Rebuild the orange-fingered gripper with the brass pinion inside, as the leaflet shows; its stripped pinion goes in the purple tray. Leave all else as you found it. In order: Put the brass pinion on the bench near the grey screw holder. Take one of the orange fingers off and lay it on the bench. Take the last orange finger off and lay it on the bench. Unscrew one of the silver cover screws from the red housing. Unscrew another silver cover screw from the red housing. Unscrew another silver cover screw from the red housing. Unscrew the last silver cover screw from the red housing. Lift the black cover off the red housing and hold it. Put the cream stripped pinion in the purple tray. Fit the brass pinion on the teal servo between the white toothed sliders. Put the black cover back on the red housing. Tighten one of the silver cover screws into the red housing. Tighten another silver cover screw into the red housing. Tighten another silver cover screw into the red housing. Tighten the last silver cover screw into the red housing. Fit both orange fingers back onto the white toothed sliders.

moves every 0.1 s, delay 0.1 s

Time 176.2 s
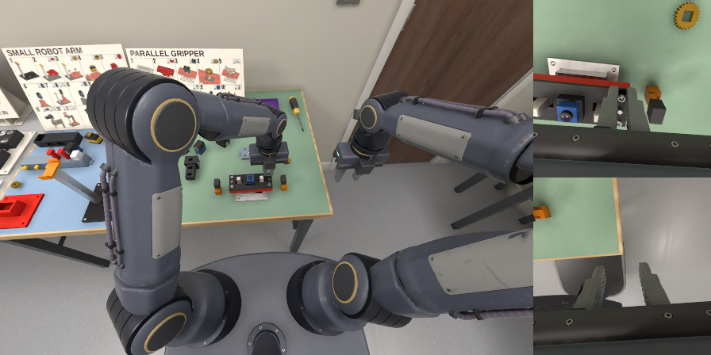C559 R557631331500600500600500507040e579536264 L503654350500600500598500519009e467547300 E496558

L497499498500440500500
L497499497500446500500
L498499498500466500500
L499499499500488500500
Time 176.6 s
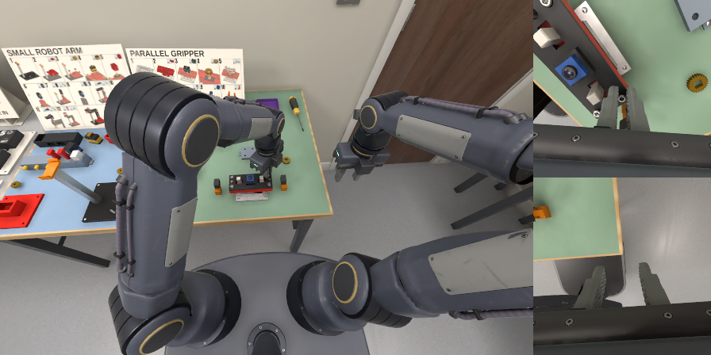C559 R557631331500600500600500507040e579536265 L502654349500600500550500587009e475546295 E496558

hold
hold
L499499499500500500510
L499499499500500500507
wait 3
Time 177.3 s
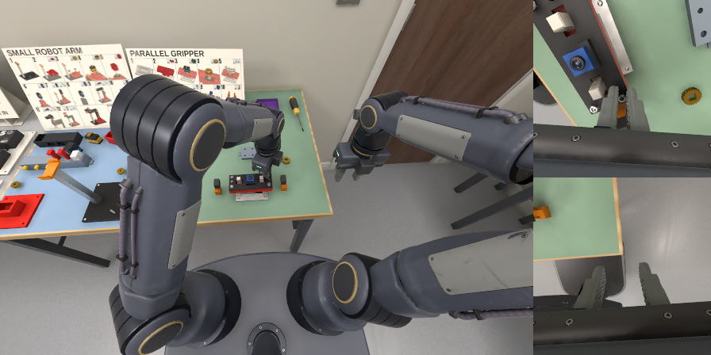C559 R557631331500600500600500507040e579536264 L502654349500600500540500592009e476546294 E496558

hold
L499500500500504500500
L500500500500524500500
L501499501500546500500
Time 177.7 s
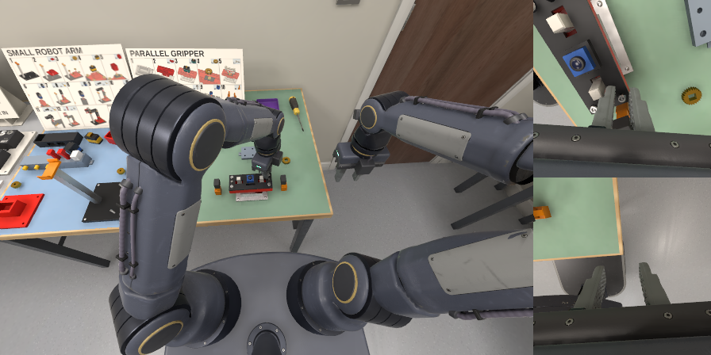C559 R557631330500600500600500507040e579536264 L502654349500600500542500591016e476546294 E496558

L502499501501556500500
L502499501501558500500
L502499500500558500500
L502499500500559500500
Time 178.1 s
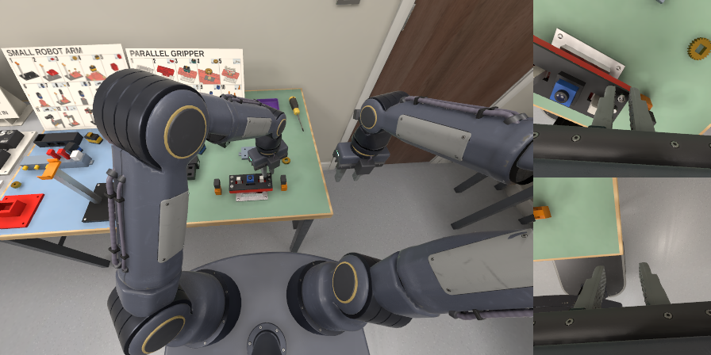C559 R557631330500600500600500507040e579536264 L503654350500600500592500538016e469546299 E496558

L502499499500558500500
L502499498500559500500
L502500497500559500500
L502500497500554500500
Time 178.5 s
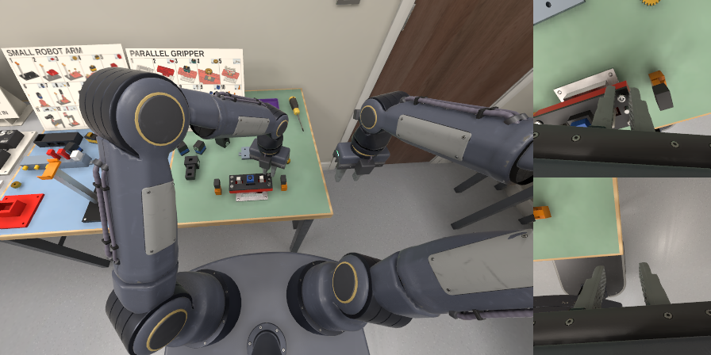C559 R557631330500600500600500507040e579536264 L504654350500600500588500453016e462548304 E496558

L501499498500534500500
hold
hold
L499500499500500500500
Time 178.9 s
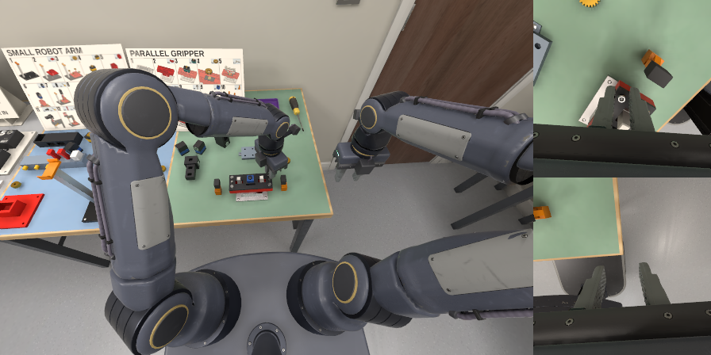C559 R557631330500600500600500507040e579536264 L505654349500600500553500415016e458550306 E496558

hold
hold
L499499499500499500490
hold
hold
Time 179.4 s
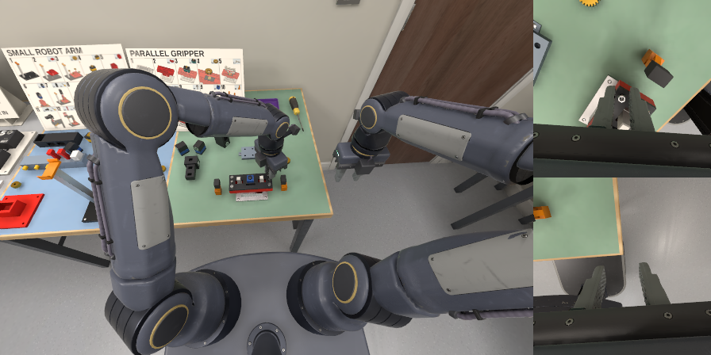C559 R557631330500600500600500507040e579536264 L504654349500600500554500416016e458550306 E496558

hold
hold
hold
L499499500500496500500
L499499500500476500500
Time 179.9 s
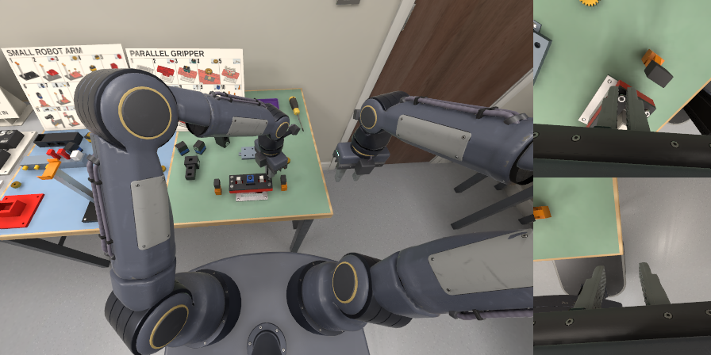C559 R557631330500600500600500507040e579536264 L504654349500600500554500416009e458550306 E496558

L498499501500455500500
L497499501501444500500
L497499501501442500500
L496499500500442500500
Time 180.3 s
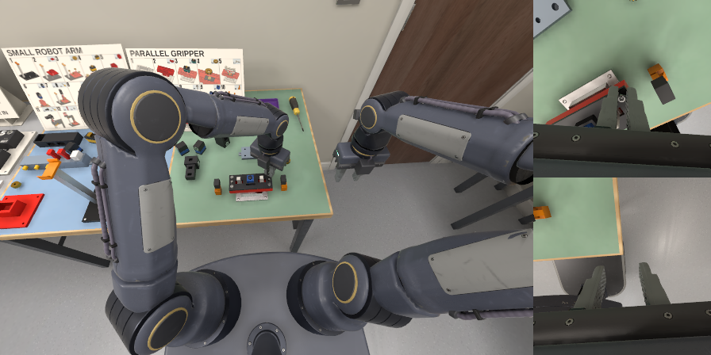C559 R557631330500600500600500507040e579536264 L504654350500600500590500457009e462548304 E496558

L496499499500441500500
L496499499500442500500
L497499498500442500500
L497499497500442501500
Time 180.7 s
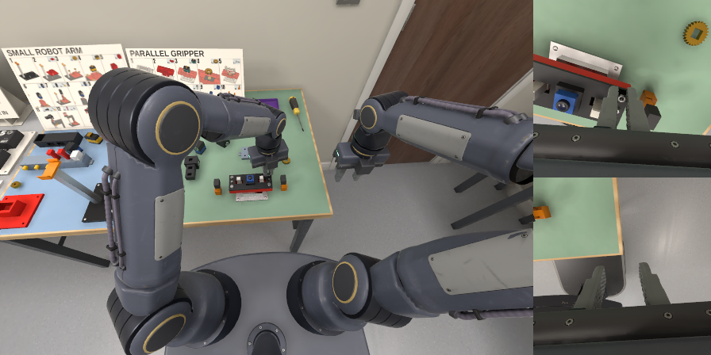C559 R557631330500600500600500507040e579536264 L503654350500600500591500541009e469547299 E496558

L497499497500446501500
L498499498501465500500
L499499499501488500500
hold
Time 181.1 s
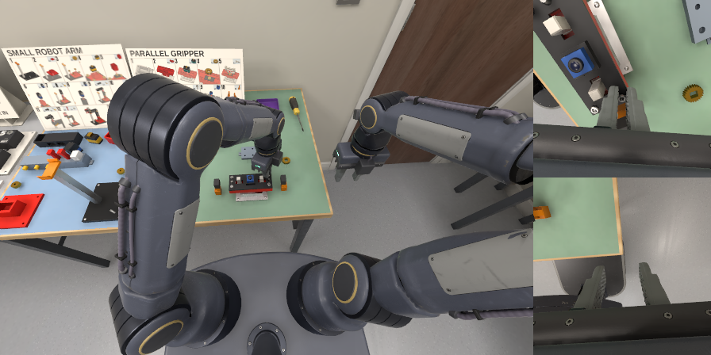C559 R557631330500600500600500507040e579536264 L502654349500600500542500591009e475546294 E496558

L499499499500500500500
L499499499500500500510
L499499499500500500507
hold
hold
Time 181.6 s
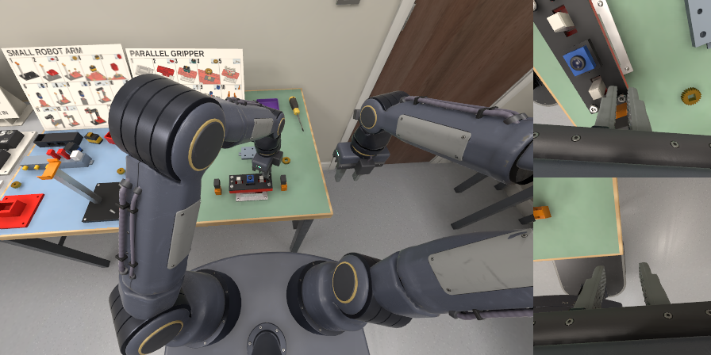C559 R557631330500600500600500507040e579536264 L502654349500600500540500592019e476546294 E496558

L499500499500504500500
L500500500500524500500
L501500501500546500500
L502499501500556500500
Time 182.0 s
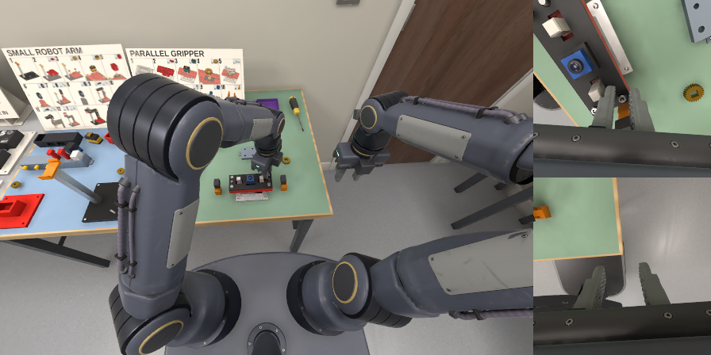C559 R557631330500600500600500507040e579536264 L502654349500600500553500585016e474546295 E496558

L502499501500559500500
L502499501500559500500
L502499500500559500500
L502499499500558500500
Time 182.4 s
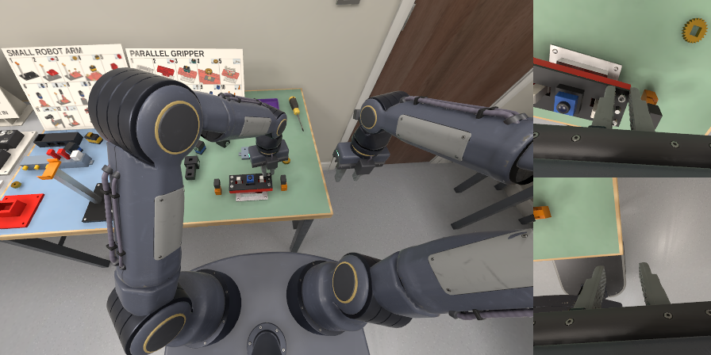C559 R557631331500600500600500507040e579536264 L503654350500600500599500516016e467547300 E496558

L502499498500559500500
L502500497500558500500
L502500497500554500500
L501499498500535500500
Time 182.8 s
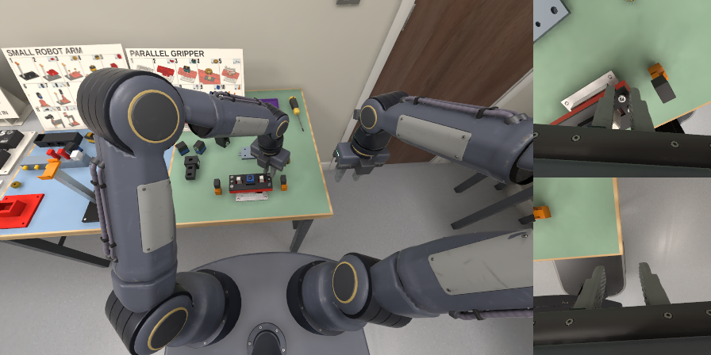C559 R557631330500600500600500507040e579536264 L504654350500600500577500436016e460549305 E496558

hold
hold
hold
L499500499500500500490
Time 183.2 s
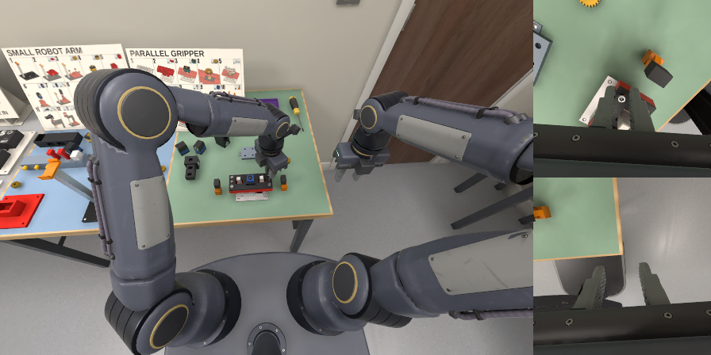C559 R557631330500600500600500507040e579536264 L505654350500600500554500416016e458550306 E496558

hold
hold
hold
hold
hold
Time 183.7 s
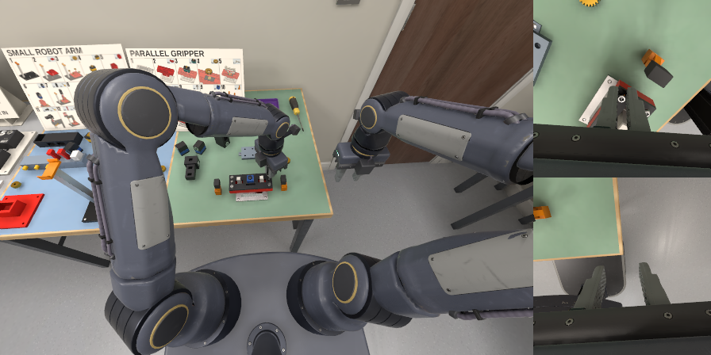C559 R557631330500600500600500507040e579536264 L504654349500600500553500415010e458550306 E496558

L499499500500487500500
L498499501500464500500
L497499501500448500500e516495489
L497499501500441500500
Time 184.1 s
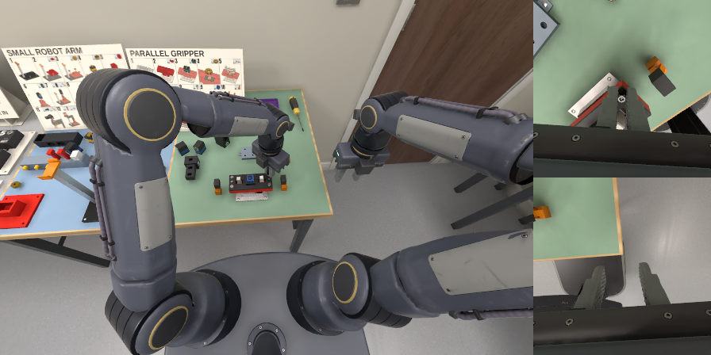C559 R557631330500600500600500507040e579536264 L504654350500600500578500438010e459549305 E496558

L496499500501441500500
L496499500501442500500
L496499499500441500500
L496499498500441500500
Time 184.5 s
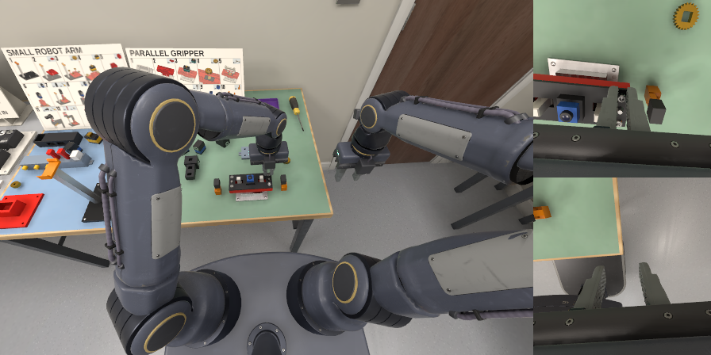C559 R557631331500600500600500507040e579536264 L503654350500600500598500520010e466547300 E496558

L497499498500443500500
L497499497500441500500
L498499497500453500500
L499499498500477501500
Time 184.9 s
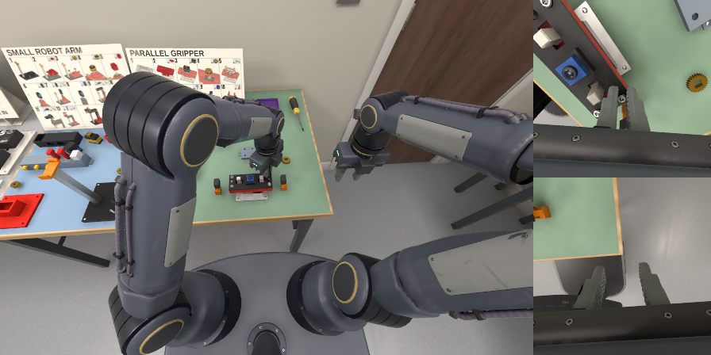C559 R557631331500600500600500507040e579536264 L502654349501600500550500587010e474546295 E496558

L499499499
hold
hold
L499499499500500500510
L499499499500500500507
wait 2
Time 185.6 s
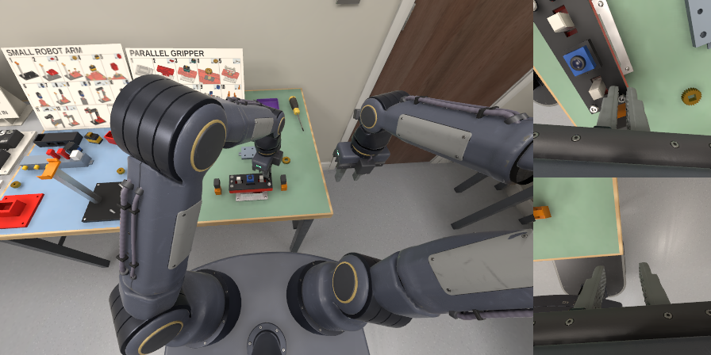C559 R557631331500600500600500507040e579536264 L502654349500600500540500592009e476546294 E496558

hold
hold
L500500500500513500500
L501500501500536500500
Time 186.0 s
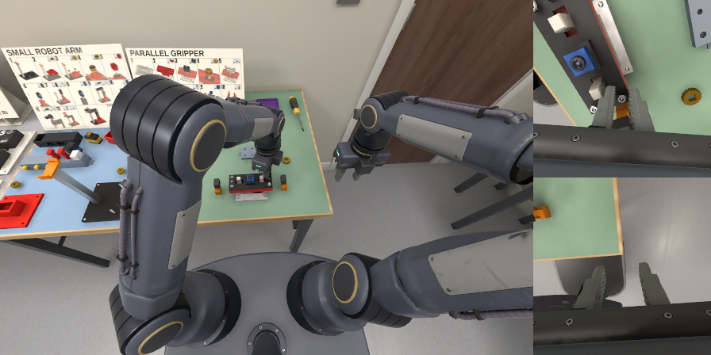C559 R557631331500600500600500507040e579536264 L502654349500600500540500592016e476546294 E496558

L501499501500553499500
L501499501500557499500
L502499501501559500500
L502499500501558500500
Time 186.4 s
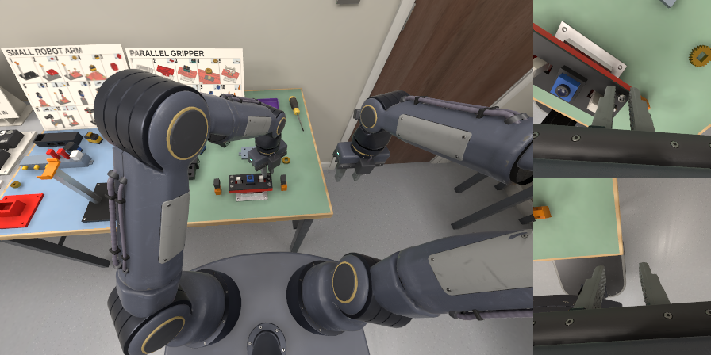C559 R557631330500600500600500507040e579536264 L502654350500600500588500547016e470546298 E496558

L502499499500559500500
L502499499500558500500
L502500498500558500500
L502500497500559500500
